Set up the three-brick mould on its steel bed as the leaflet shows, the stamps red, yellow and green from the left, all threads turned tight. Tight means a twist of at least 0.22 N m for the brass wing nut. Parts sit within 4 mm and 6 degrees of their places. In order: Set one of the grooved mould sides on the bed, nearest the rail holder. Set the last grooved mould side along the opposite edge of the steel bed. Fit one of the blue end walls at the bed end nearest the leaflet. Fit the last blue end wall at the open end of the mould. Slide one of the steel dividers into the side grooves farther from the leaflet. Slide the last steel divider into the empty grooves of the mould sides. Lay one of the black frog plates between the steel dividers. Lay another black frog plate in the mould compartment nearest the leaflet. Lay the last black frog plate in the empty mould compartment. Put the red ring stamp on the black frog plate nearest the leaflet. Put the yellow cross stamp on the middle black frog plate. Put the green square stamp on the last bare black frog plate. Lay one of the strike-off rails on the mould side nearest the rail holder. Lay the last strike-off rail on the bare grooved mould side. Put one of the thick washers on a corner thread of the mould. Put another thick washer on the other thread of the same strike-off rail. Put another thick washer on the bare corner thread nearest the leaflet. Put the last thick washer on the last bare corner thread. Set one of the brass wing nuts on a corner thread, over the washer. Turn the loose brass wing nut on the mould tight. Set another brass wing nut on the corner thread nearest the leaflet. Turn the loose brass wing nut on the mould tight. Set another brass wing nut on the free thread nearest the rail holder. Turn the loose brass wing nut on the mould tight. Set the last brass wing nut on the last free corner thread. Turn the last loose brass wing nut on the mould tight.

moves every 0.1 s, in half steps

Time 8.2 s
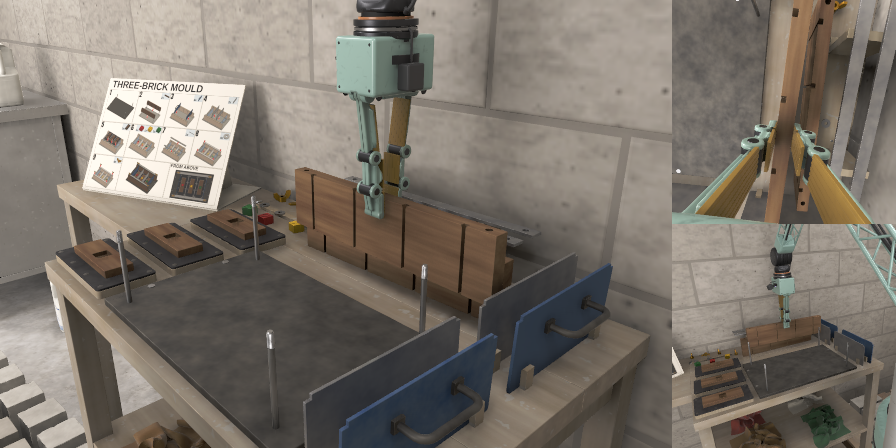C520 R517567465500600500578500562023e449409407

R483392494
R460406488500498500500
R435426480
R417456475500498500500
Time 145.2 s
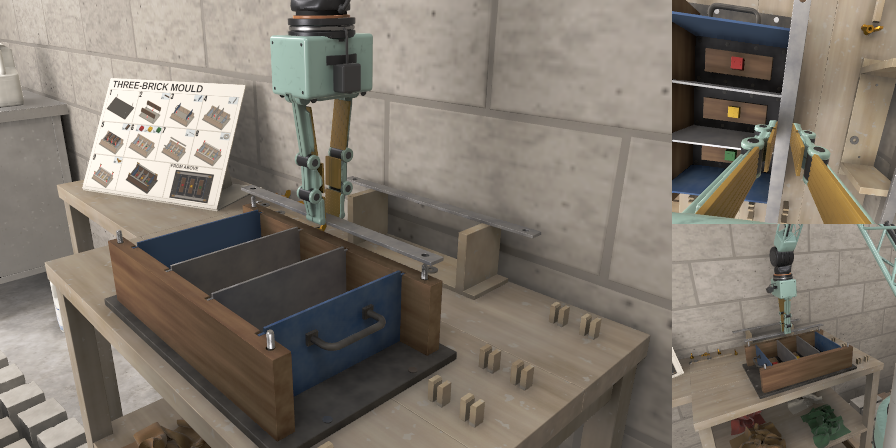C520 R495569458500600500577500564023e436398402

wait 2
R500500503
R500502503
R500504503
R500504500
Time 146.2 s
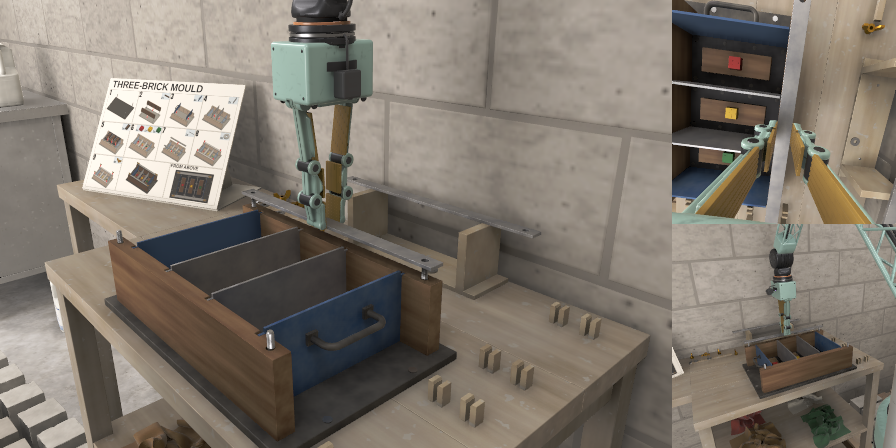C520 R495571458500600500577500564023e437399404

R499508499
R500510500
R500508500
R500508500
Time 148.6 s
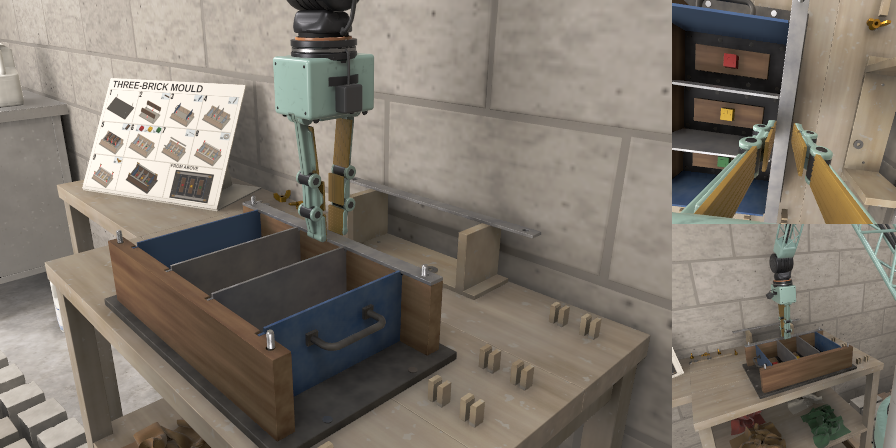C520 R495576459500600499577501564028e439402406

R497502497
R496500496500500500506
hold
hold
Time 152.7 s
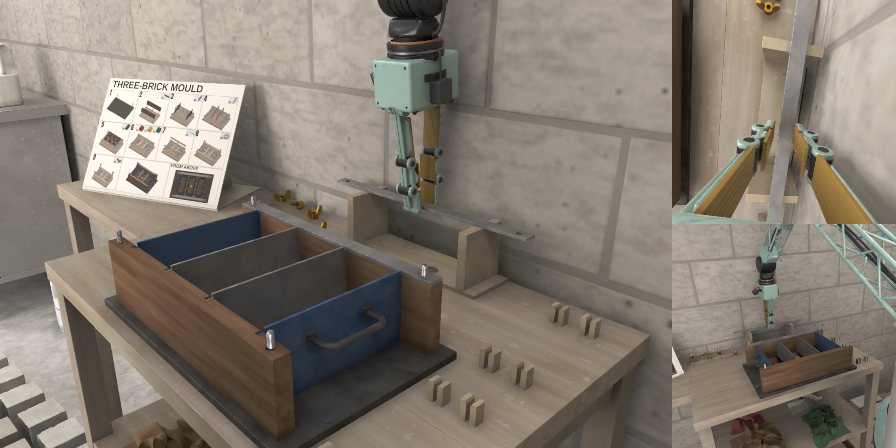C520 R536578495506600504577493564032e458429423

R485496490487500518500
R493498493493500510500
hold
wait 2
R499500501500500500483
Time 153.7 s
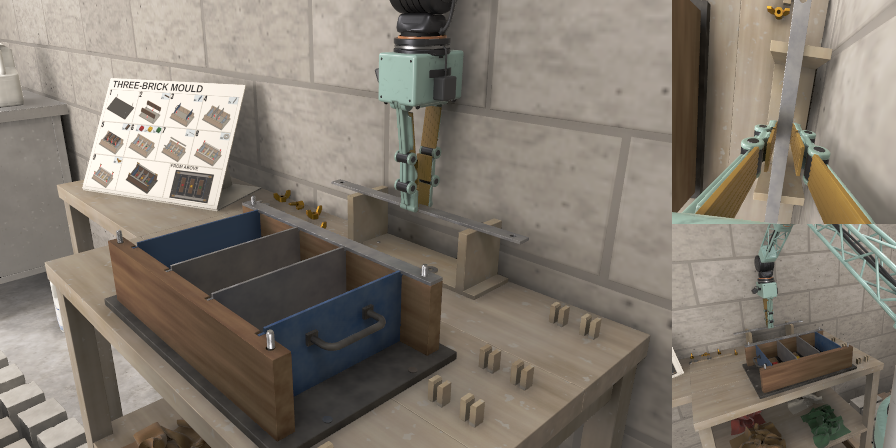C520 R534578494500600500577500564023e460433425

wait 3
R500488500
R497474497
R479454481
R456446461
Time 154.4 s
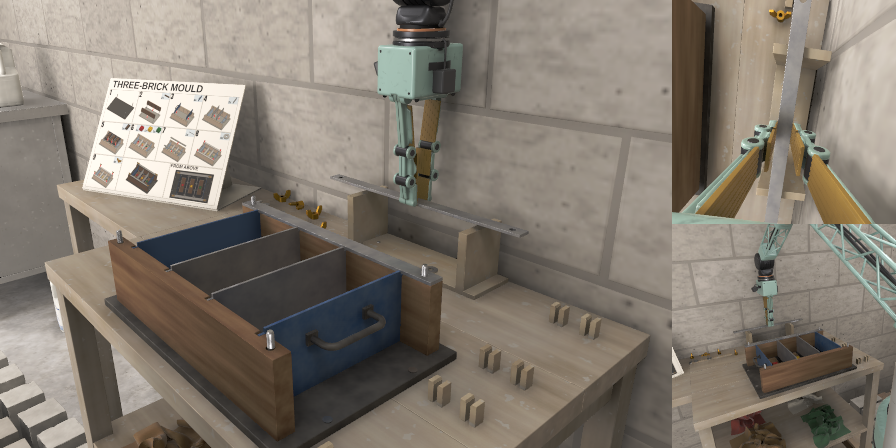C520 R533574493500600500577500564023e459430423

R433448443
R419462431
R413478426
R412486424
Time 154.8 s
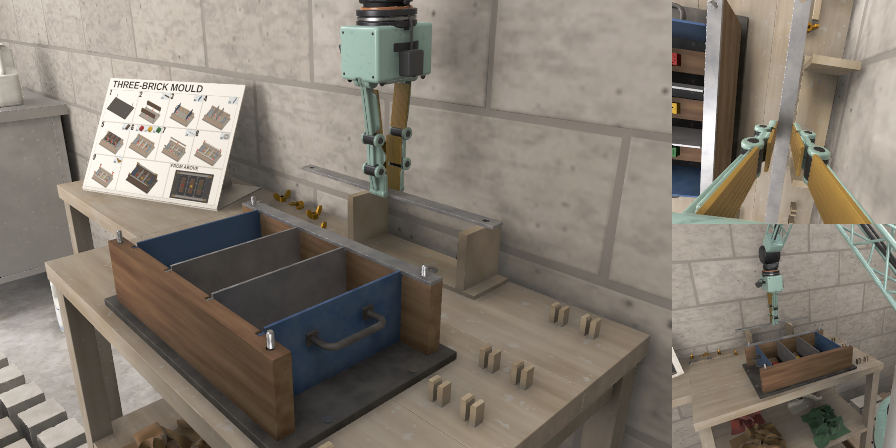C520 R518566480502600502577497564023e447412413

R412490424
R412492424
R412494424
R412494424
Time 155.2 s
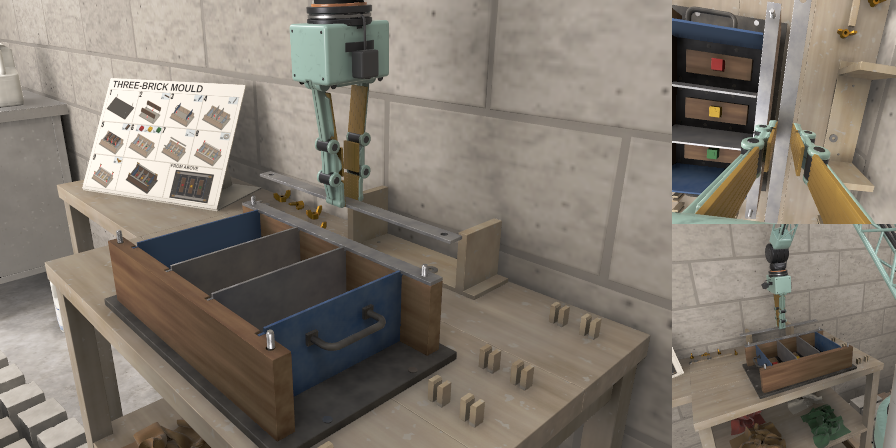C520 R500565464502600502577498564023e437399404

R412492424
R412492424
R412492424
R412492424
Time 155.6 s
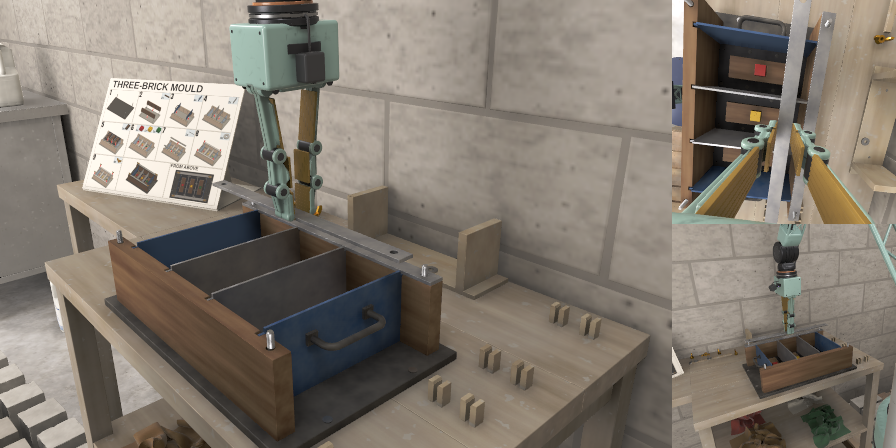C520 R482564449502600501577498564023e426389395

R414492424
R413496423
R412498424
R413500426
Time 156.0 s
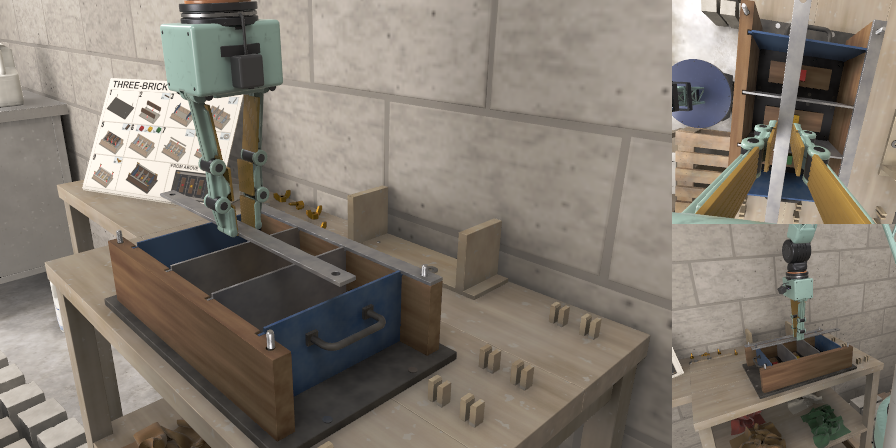C520 R464564433501600501577498564023e416381385

R421506431
R430514440
R452520460
R475522480
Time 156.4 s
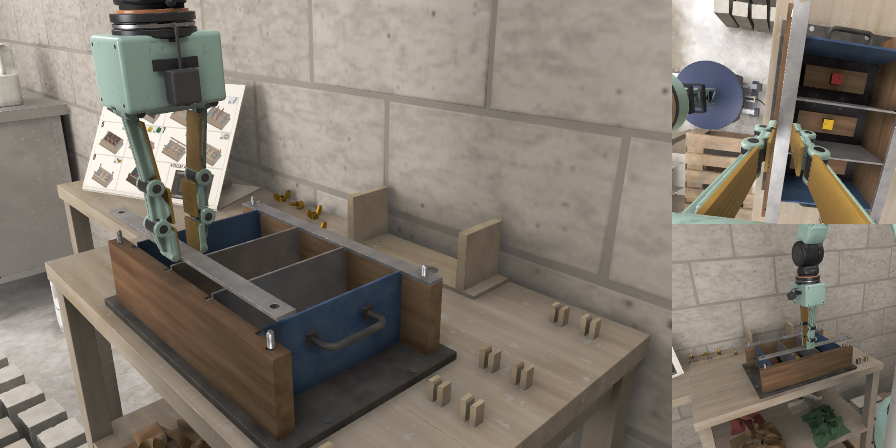C520 R450566421502600501577498564023e410378381

R493514493
R500504500
hold
hold
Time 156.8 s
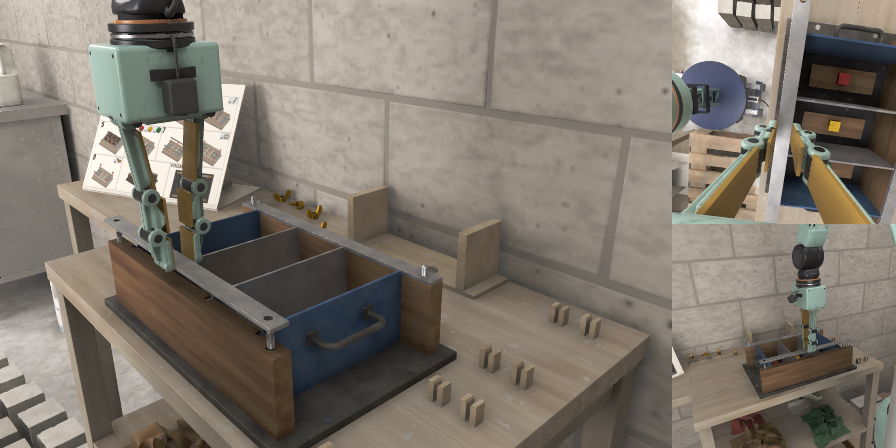C520 R449568420500600500577500564023e411379382

hold
R500500500
R500504500
R500504500
R500504500
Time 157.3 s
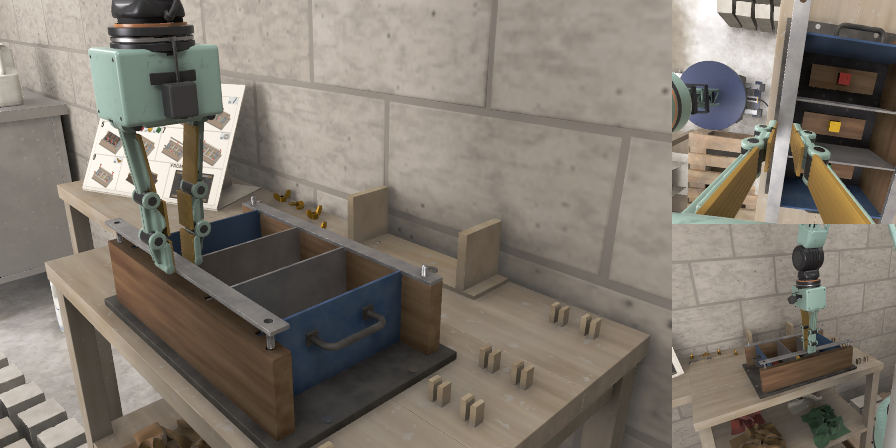C520 R449569420500600500577500564023e412379383

R500504500
R500506500
R500506500
R500508500
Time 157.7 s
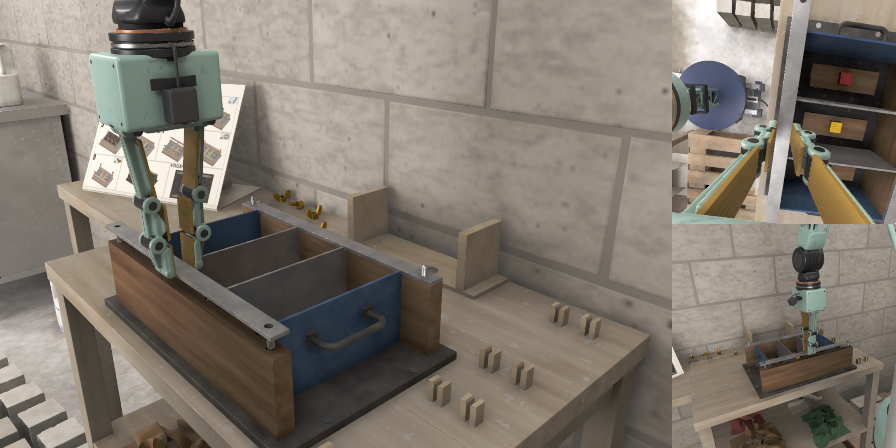C520 R449571420500600500577500564023e413380384

R501510501
R500510500
R500508500
R500508500
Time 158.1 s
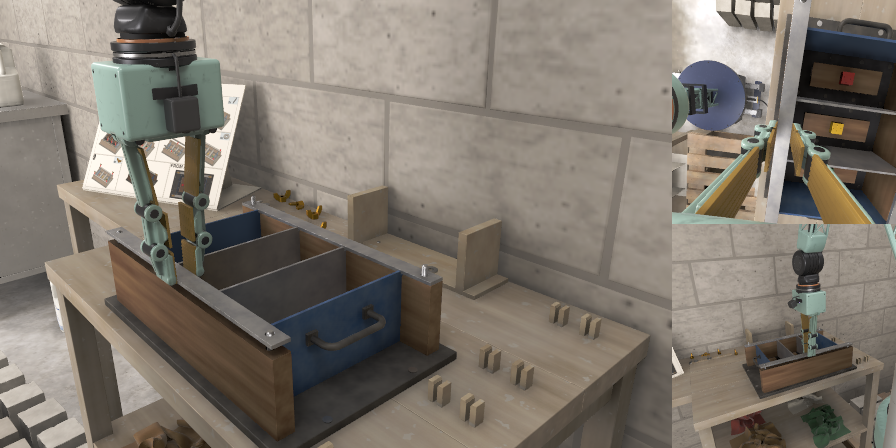C520 R449573420500600500577500564023e415381386

R500508500
R500508500
R499506499
R500498500
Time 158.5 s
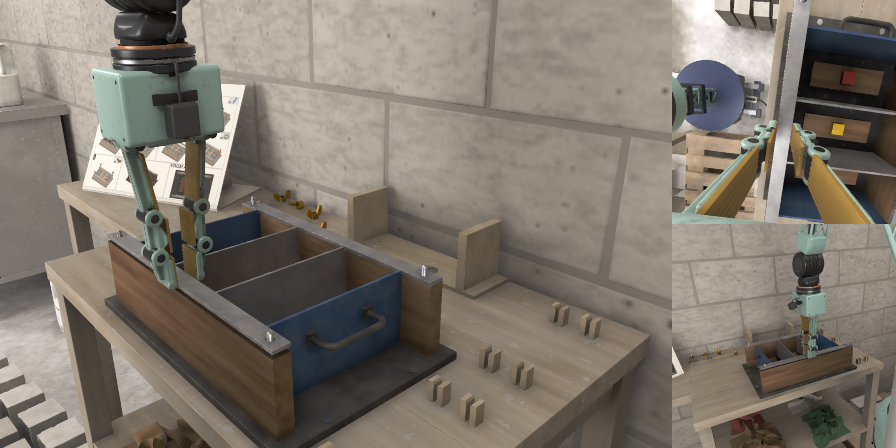C520 R449575420500600500577500564023e416382387

hold
hold
hold
hold
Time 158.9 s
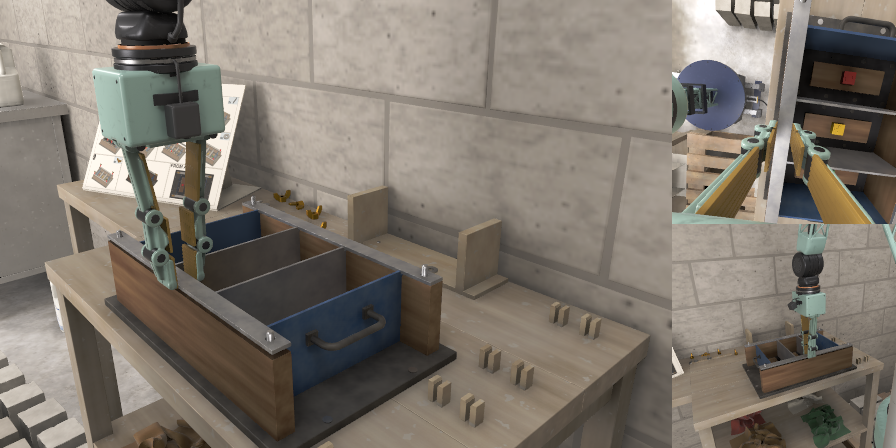C520 R449575420500600500577500564023e416382387

hold
R500500500500500500510
R500500500500500500504
hold
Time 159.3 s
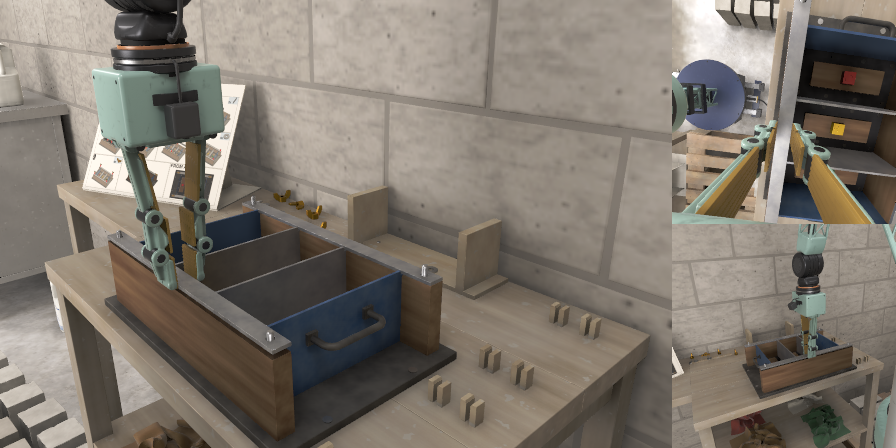C520 R449575420500600500577500564027e416382387

hold
R499500499
R494502494
R494504494
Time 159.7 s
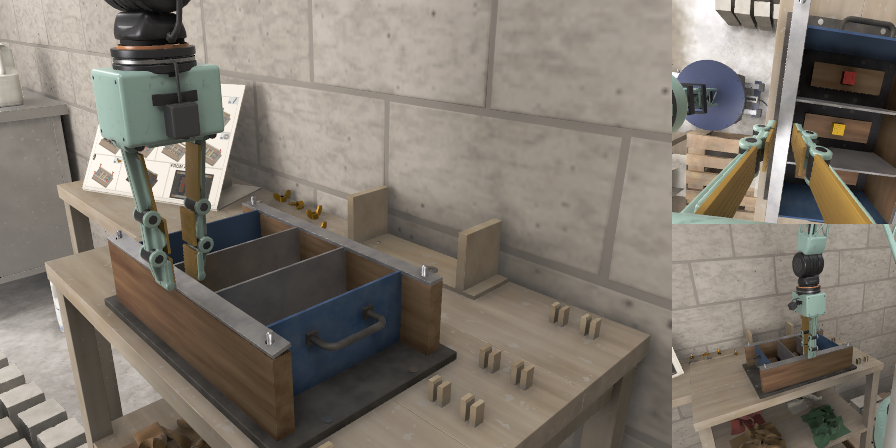C520 R449575420500600500577500564028e416382387

R503504500
R508502506
R510502507
hold
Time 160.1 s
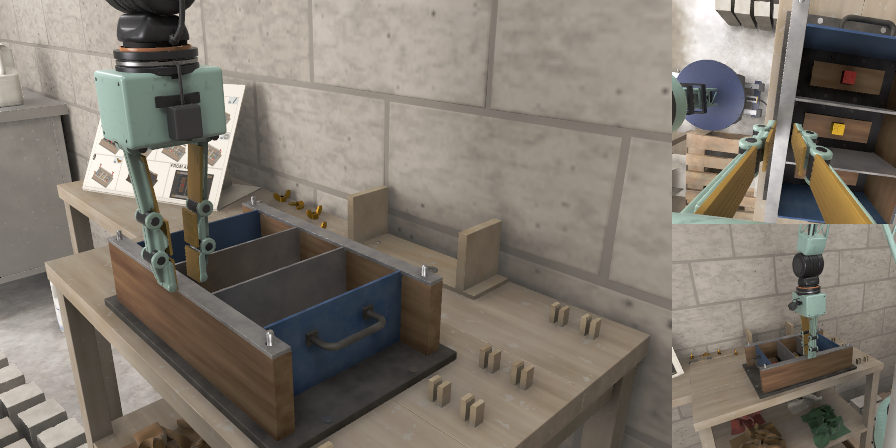C520 R449575420500600500577500564028e417382387

R500500500
R497502497500500500506
hold
hold
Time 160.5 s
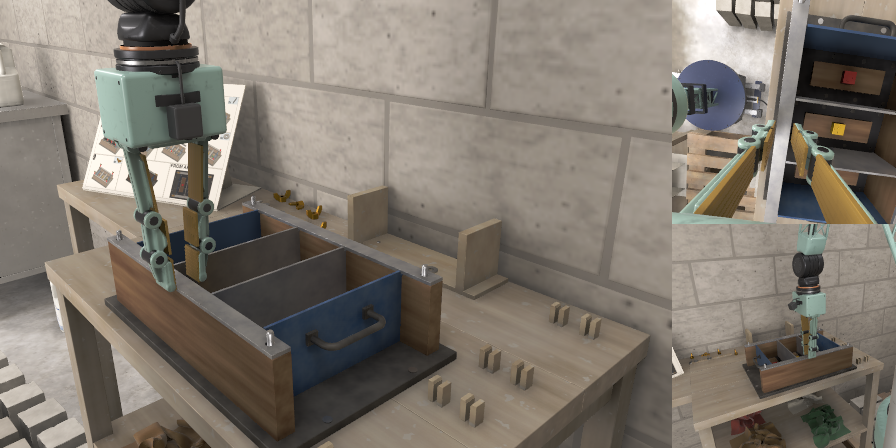C520 R449575420499600499577501564034e417382387

R499502499
R497496500
R499482501
R504462504
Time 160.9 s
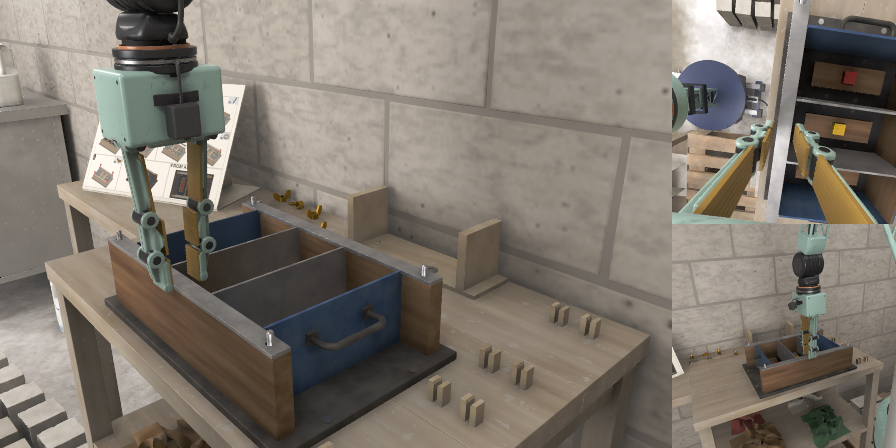C520 R449574420500600499577501564034e416382386

R518438510
R538430524
R565444543500500500500
R586470559
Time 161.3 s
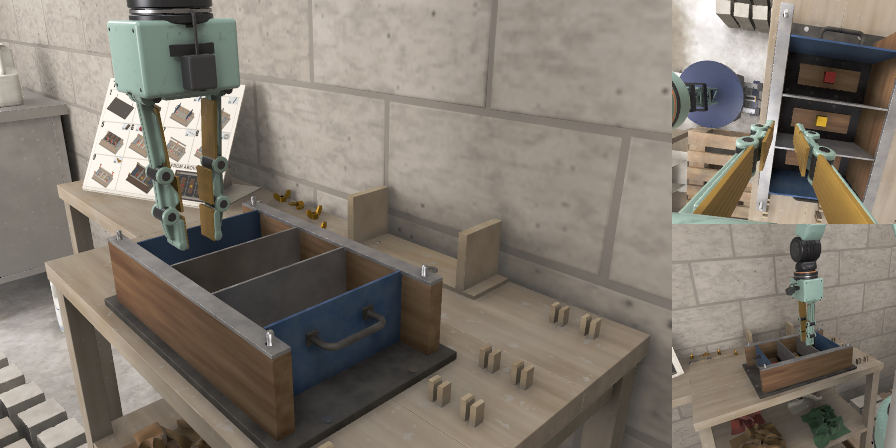C520 R454562423500600500577500564034e411378380

R597496564
R600510567
R600520567
R598526566
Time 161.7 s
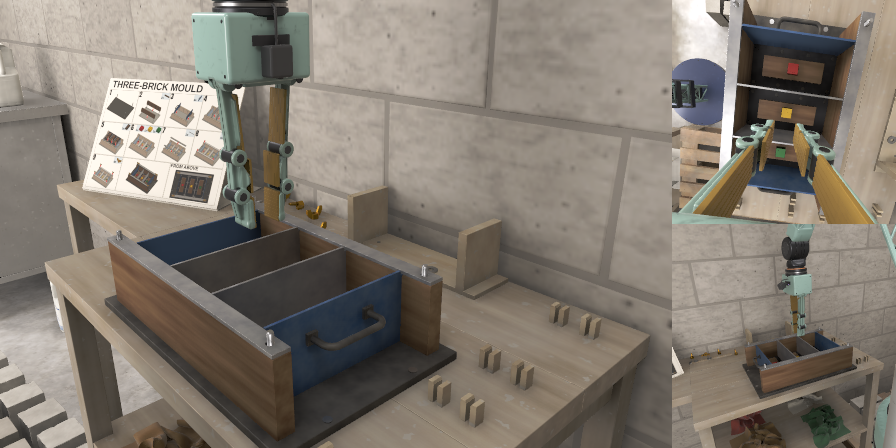C520 R476562438498600499577502564034e423385389

R600528564
R600528564
R598526566
R598526566
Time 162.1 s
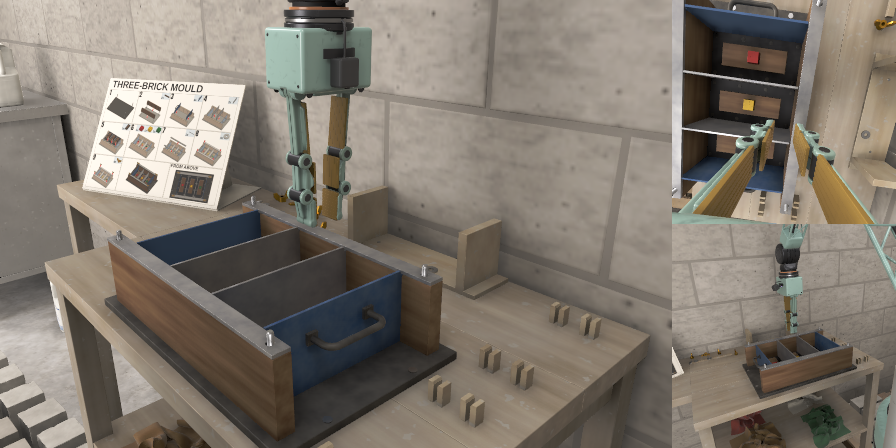C520 R495567452498600498577503564034e437397399

R598528566
R598528566
R598530566
R598530566503500494503
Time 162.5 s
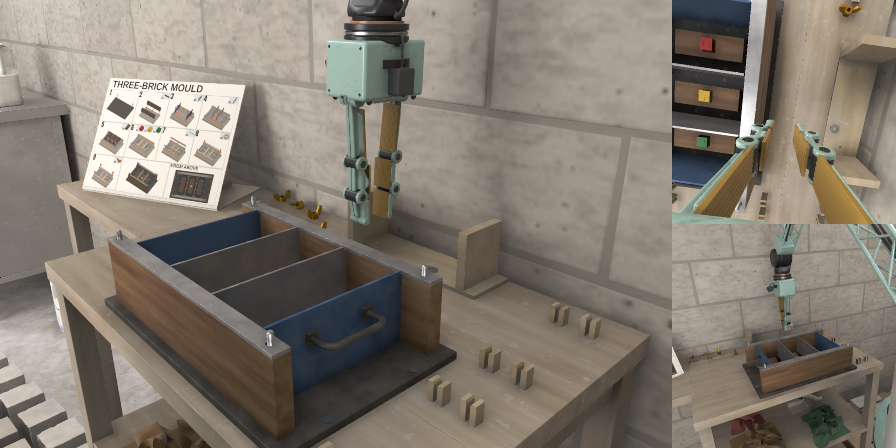C520 R515572465498600498577503564034e449410408

R596538563
R589542559
R577548550
R562554540
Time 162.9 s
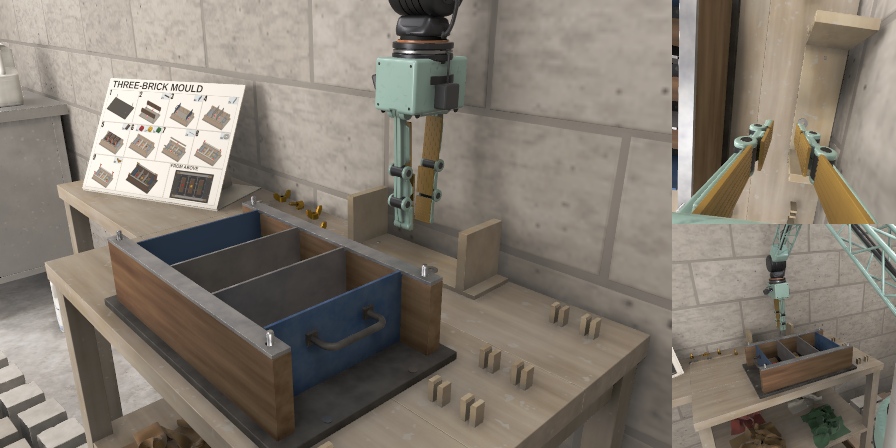C520 R533580477498600498577503564037e461426416

R546562530
R532566521504500496500
R517556511
R507538504
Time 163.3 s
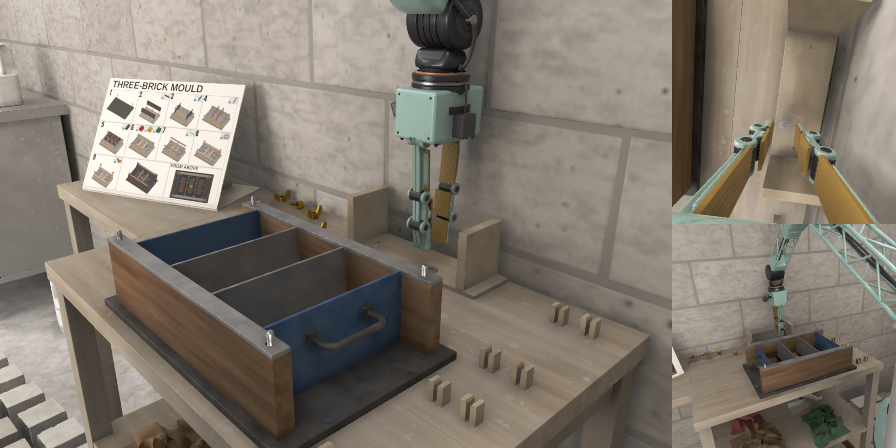C520 R540591482499600499577502564037e468438421

hold
hold
hold
hold
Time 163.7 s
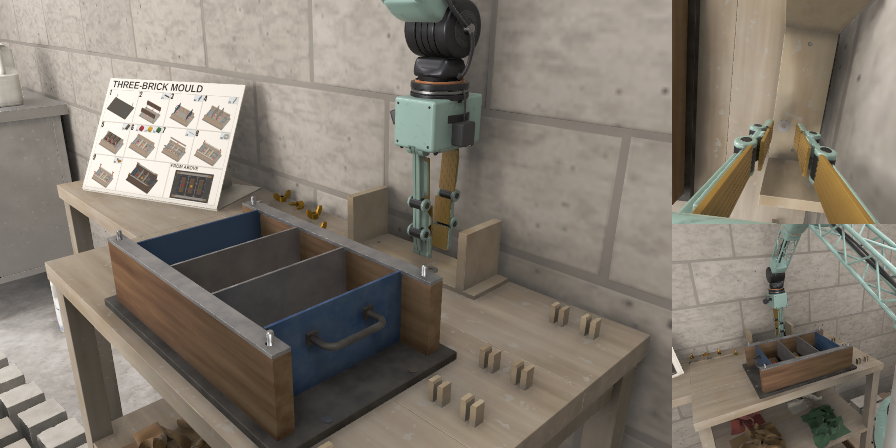C520 R540593482500600500577500564037e468438421

R500512500
R500522500
R501536499
R500540497
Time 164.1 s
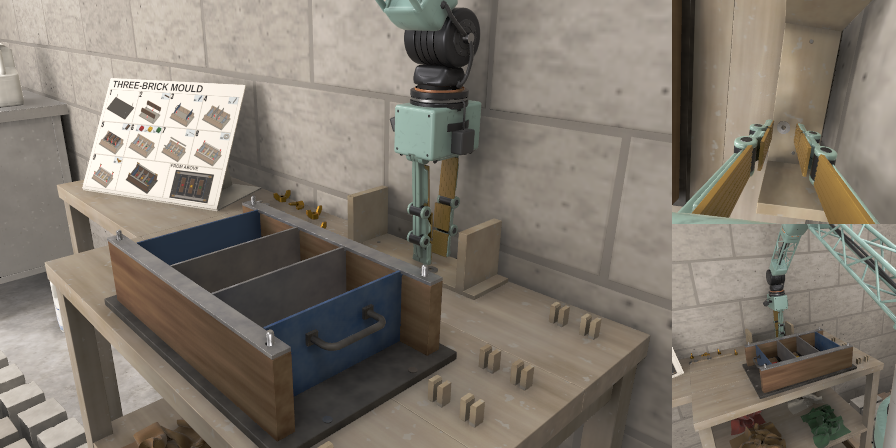C520 R540596482500600500577500564037e469440422

R499536499
R500526500
R500512500
R500506500500500500490
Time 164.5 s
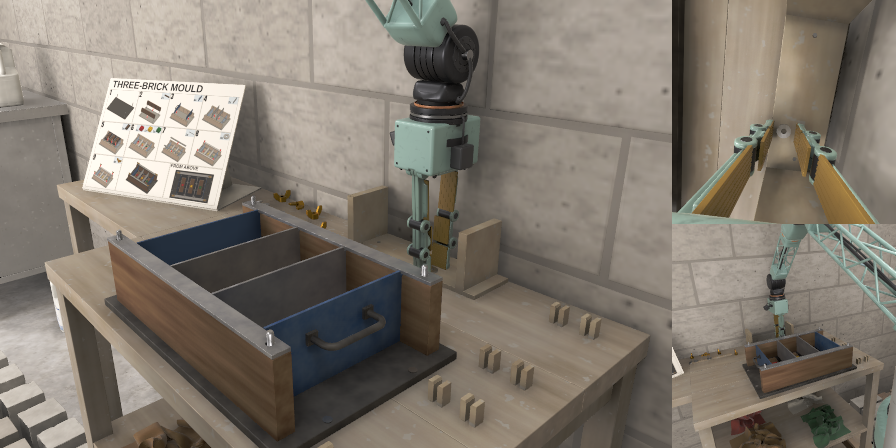C520 R540602482500600500577500564037e470443423

R500506500500500500490
R500506500500500500490
R500506500500500500488
hold
